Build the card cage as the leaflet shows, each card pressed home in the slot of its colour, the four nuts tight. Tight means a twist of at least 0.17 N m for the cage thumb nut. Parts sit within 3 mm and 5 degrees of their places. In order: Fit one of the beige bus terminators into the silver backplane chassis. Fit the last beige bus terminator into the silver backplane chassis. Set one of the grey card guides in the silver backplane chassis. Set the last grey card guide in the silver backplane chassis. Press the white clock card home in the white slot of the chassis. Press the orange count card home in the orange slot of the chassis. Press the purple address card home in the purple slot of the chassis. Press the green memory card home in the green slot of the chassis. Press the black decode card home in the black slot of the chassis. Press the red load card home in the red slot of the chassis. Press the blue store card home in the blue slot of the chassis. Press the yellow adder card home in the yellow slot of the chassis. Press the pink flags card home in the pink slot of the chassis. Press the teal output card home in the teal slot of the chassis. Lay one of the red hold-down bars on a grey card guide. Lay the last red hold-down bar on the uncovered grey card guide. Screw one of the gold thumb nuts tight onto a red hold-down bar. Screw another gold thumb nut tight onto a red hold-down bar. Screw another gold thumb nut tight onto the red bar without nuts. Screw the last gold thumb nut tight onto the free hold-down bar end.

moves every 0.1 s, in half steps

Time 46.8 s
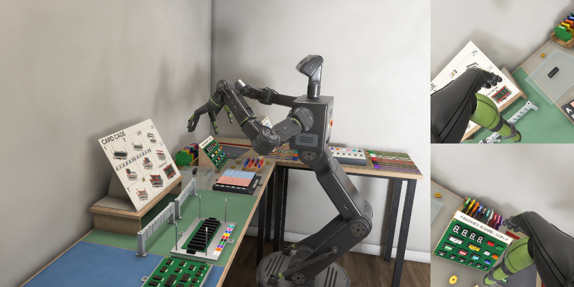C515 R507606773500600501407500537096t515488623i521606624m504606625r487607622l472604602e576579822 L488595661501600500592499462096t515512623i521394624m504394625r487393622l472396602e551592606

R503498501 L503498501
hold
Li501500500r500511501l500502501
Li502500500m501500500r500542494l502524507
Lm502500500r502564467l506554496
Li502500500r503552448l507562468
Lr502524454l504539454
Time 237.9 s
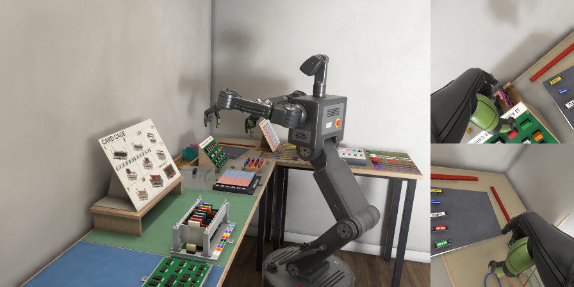C515 R551637833499600502467498594039t515510624i515584625m506544574r490540566l479539560e629584843 L493621803500600500592500462039t515490624i515416625m507457574r490460566l478461559e513568716

hold
hold
hold
hold
L474508493500496500500
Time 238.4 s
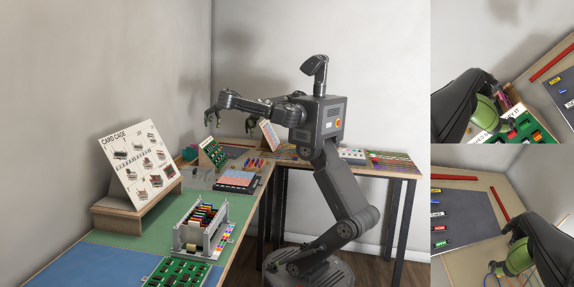C515 R551637833499600502467498594039t515510624i515584625m506544574r490540566l479539560e629584843 L493621803500600500592500462039t515490624i515416625m507457574r490460566l478461559e514568716

L443518485500494500500
L420528476500492500500
L409536473500490500500
L418554477501490502500
L439572482501492502500e498532510
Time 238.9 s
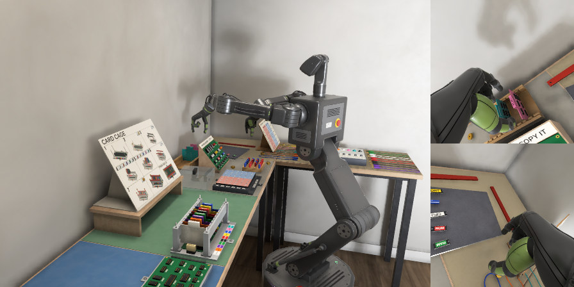C515 R551637833499600502467498594039t515510624i515584625m506544574r490540566l479539560e629584843 L472631798501600500595499469039t515490624i515416625m507457574r490460566l478461559e512575714

L463570490e499532516
L479554495499496503500
L494530497
hold
hold
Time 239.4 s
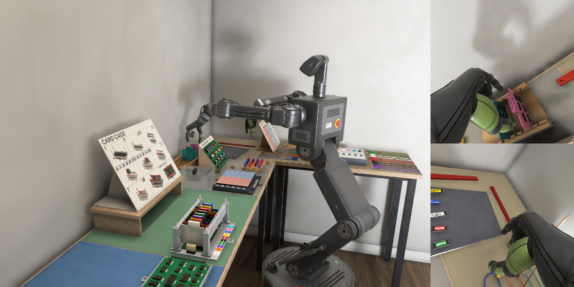C515 R551637833499600502467498594039t515510624i515584625m506544574r490540566l479539560e629584843 L466643796500600500596500472039t515490624i515416625m507457574r490460566l478461559e512581716

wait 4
L503496501
hold
L504496500
hold
hold
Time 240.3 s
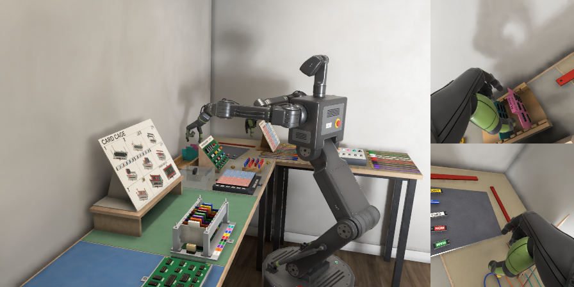C515 R551637833499600502467498594039t515510624i515584625m506544574r490540566l479539560e629584843 L466643797500600500596500472039t515490624i515416625m507457574r490460566l478461559e512581716

L503508501502500499500t500495500i500505500
L502522504
L501530502t500495500i500505500
L503528501500502500500t500496500i500505500
L504516500t500496500i500505500
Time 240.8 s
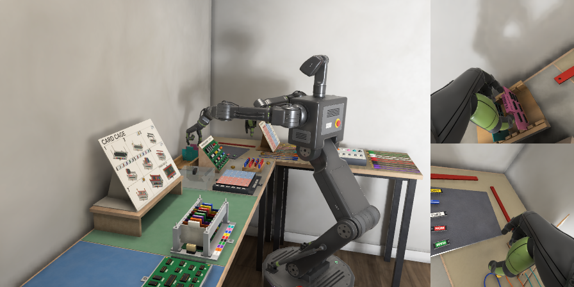C515 R551637833499600502467498594039t515510624i515584625m506544574r490540566l479539560e629584843 L466649797501600500596500472030t515485624i515422625m507457574r490460566l478461559e512584717

Li500505500
L503496501t500496500i500506500
Li500506500
Lt500496500i500506500
Lt501495500i501507499
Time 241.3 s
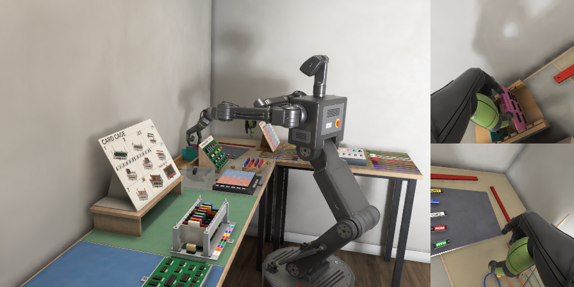C515 R551637833499600502467498594039t515510624i515584625m506544574r490540566l479539560e629584843 L466650797500600500596500471023t515481624i515429626m507457574r490460566l478461559e512584717

Lt502481496i503520494m500500498r500500498l501500499
Lt503467490i505533487m500500497r500500497l501500497
Lt504463487i506536485m500500497
Lt503462486i503536484m500500497r500500497
Lm500500497r500500497l501500498
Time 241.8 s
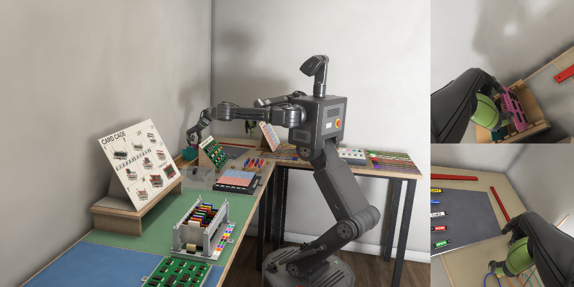C515 R551637833499600502467498594039t515510624i515584625m506544574r490540566l479539560e629584843 L466650797500600500596500472020t514479624i516431625m507457570r490460562l479461556e512584717

Lm500500497l501499498
R504496503 L504490498t506463486i506535485m500500497r500500497l500499498
R512486519500502500500 L503462496m500500497l500500498
R519474537 L503428496t506462486m500500497r500499497l500500498e500466496
R527464556500504500500 L504398491e500450491
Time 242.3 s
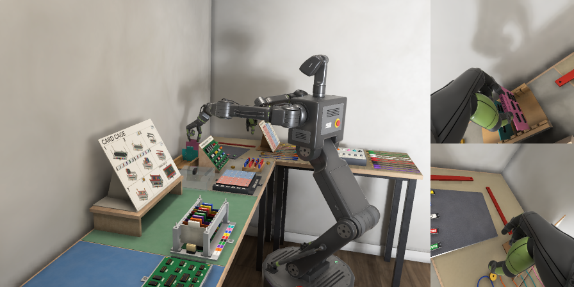C515 R553635837499600502468498595039t515510624i515584625m506544574r490540566l479539560e632583844 L466643797500600501596500471020t514479624i514431625m507457566r491460559l479460553e512581716

R531456569500506500500 L505384484500504500500m500499498l500499498
R532452576500506500500 L506382468500510500500m500499498r499499498
R532452576501506502500 L507388449500514500500
R532456576501506502500 L509402430500518500500
R532460576500506500500 L511422416499524498500e501476410
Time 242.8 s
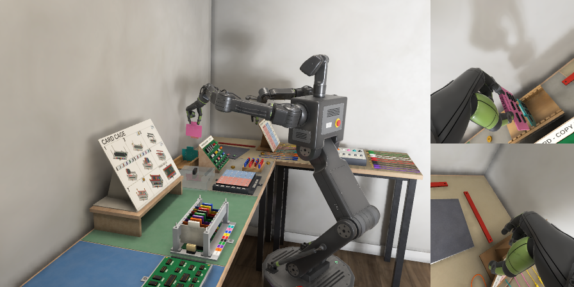C515 R562622859499600502473498596039t515510624i515584625m506544574r490540566l479539560e644577849 L467611784500600501591500459021t515479624i514431625m507456563r490458556l479459551e511569701

R535470581500508500500 L513450399499530498500m500499499r500498499l500499500e505492392
R537482584500508500500 L513474385498534501500e512512379
R536490587502506499500 L514488378498534501500e520526377
R535490585502506499500 L515498380499534498500e527534387
R536490583501508502500 L514520387499534498500e535538394
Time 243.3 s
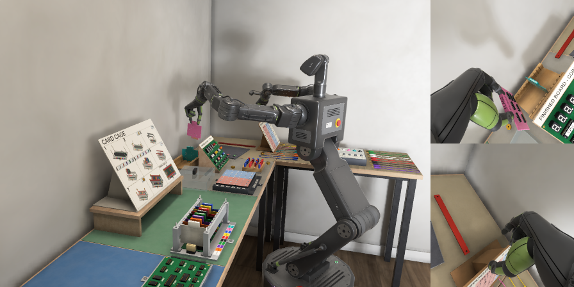C515 R571618883500600502480498598039t515510624i515584625m506544574r490540566l479539560e653576851 L471607753500600500574500433021t515479624i514431625m507455562r490457556l478458551e516572669

R535492576501506502500 L514542396500532500500
R528494562500504500500 L511544418500524500500
R521496545500504500500 L509536439499518498500
R511498526 L506520468
hold
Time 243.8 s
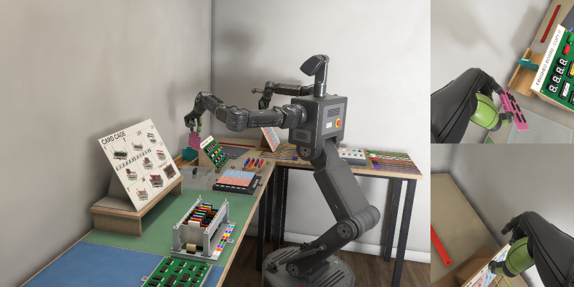C515 R577617895499600501483499599039t515510624i515584625m506544574r490540566l479539560e656576852 L472616736501600501562500421021t515479624i514431625m507455562r490457556l478458551e524580651

hold
hold
hold
B500502506
B499504516
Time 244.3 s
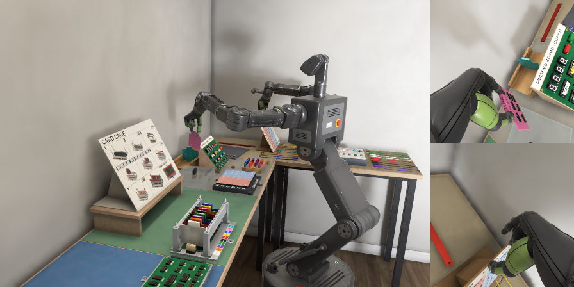C515 R575617894499600501482498598039t515510624i515584625m506544574r490540566l479539560e656576852 L472616734501600500563500422021t515479624i514431625m507455562r490457556l478458551e524580651

L501498497501502502500 B499507527
B498510538
B498513548
B497516556
B497518563
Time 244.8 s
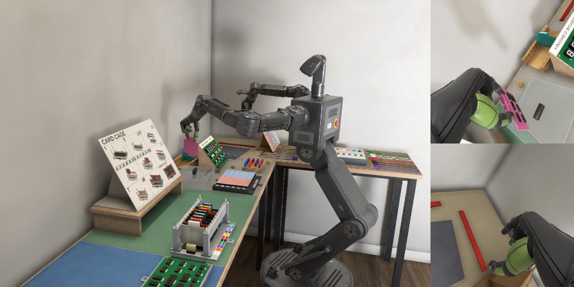C515 R543617876499600501465498594039t515510624i515584625m506544574r490540566l479539560e633576848 L470616700500600500575500434021t515479624i514431625m507455562r490457556l478458551e535581629

B496519569
B496519574
B495520577
B495521578
B495521577
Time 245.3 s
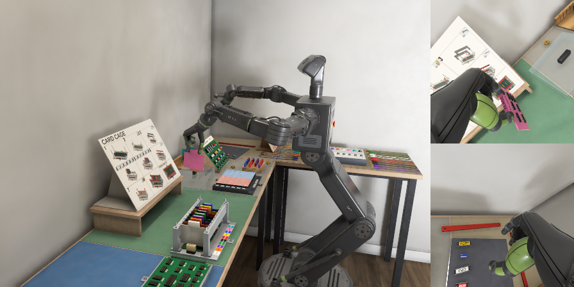C515 R499617833499600501440498580039t515510624i515584625m506544574r490540566l479539560e594576833 L479616644500600501591500458021t515479624i514431625m507455562r490457556l478458551e561581595

B496520575
Lt503462485 B496519571
B497518566
B497516559
B497514551
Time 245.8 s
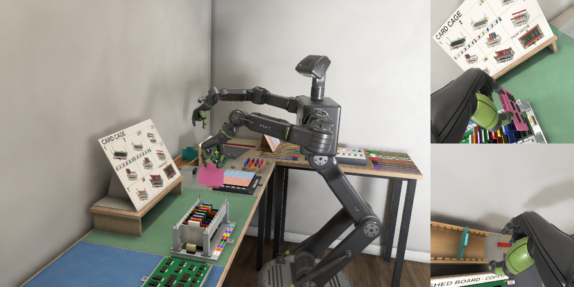C515 R472617787499600501422498563039t515510624i515584625m506544574r490540566l479539560e563576810 L500616599500600501598500482021t515479624i514431625m507455562r490457556l478458551e593581571

B498511541
B499508531
B499505520
B499503509
L502496504
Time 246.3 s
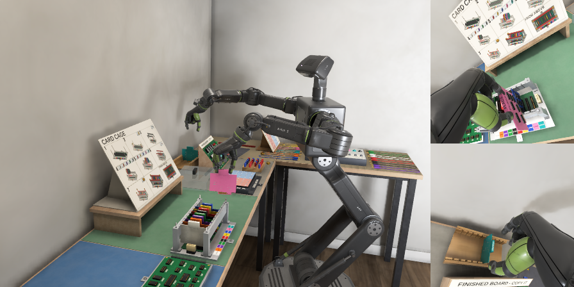C515 R466617770498600501417498556039t515510624i515584625m506544574r490540566l479539560e552576798 L510616585500600501600501490021t515479624i514431625m507455562r490457556l478458551e607580564

hold
hold
hold
hold
hold
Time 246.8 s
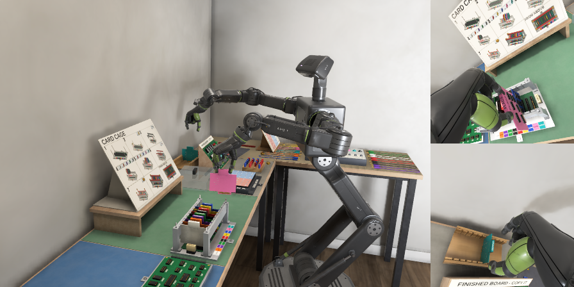C515 R466617770498600501417498556039t515510624i515584625m506544574r490540566l479539560e553576798 L509616585500600501599500490021t515479624i514431625m507455562r490457556l478458551e607581564

hold
hold
L475524499500510500500
L451552496500520500500
L445560497497522499500
L452548498498518501500
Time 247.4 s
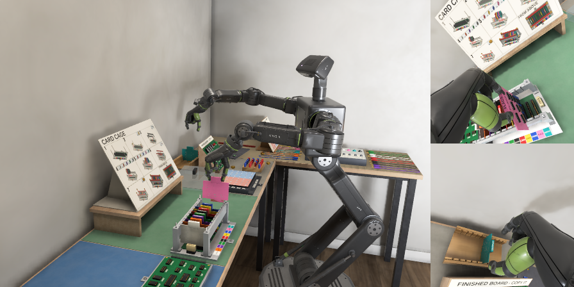C515 R466617771498600501417498556039t515510624i515584625m506544574r490540566l479539560e553576798 L501625584500600500598500479021t514479624i514431625m507455562r490457556l478458551e599580566

L473526500498510501500
L494506501
hold
L504496503501500502500
hold
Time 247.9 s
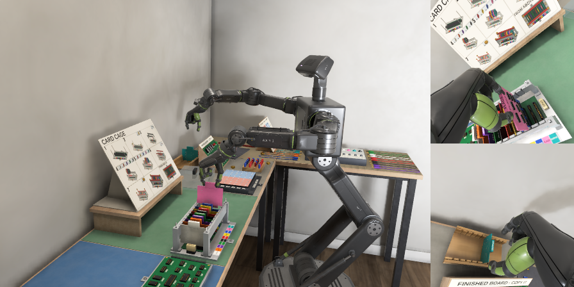C515 R466617771498600501417498556039t515510624i515584625m506544574r490540566l479539560e553576799 L497629584500600500597500474021t514479624i514431625m507455562r490457556l478458551e595581567

hold
L497498499507504496500
L495502498512508494500
L497508499511506494500
L501514502
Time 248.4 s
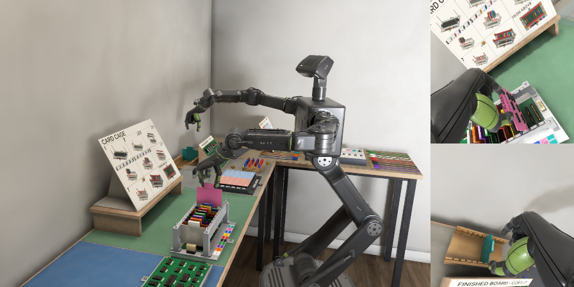C515 R466617770498600501417498556039t515510624i515584625m506544574r490540566l479539560e553576798 L496630584503600507596499471021t514479624i514431625m507455562r490457556l478458551e593581568

L504516503
L504518503
L503510501
L502502504
hold
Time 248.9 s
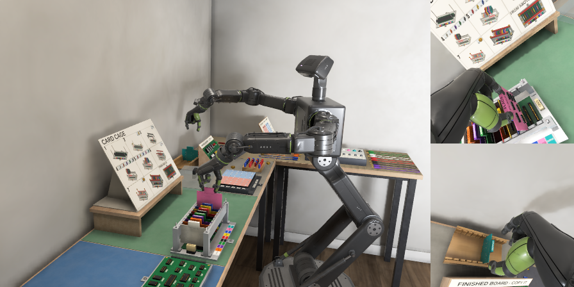C515 R466617771498600501417498556039t515510624i515584625m506544574r490540566l479539560e553576798 L496634584503600507596499471021t514479624i514431625m507455562r490457556l478458551e593582568

hold
L501520502
L503544501
L503556501
L501554502
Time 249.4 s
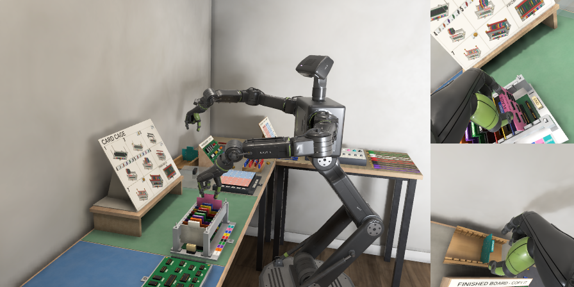C515 R466617771498600501417498556039t515510624i515584625m506544574r490540566l479539560e553576798 L496643584504600507596499471021t514479624i514431625m507455562r490457556l478458551e592584568

L502542504
L504530503e494500501
L503520501
L504524500
L504524500
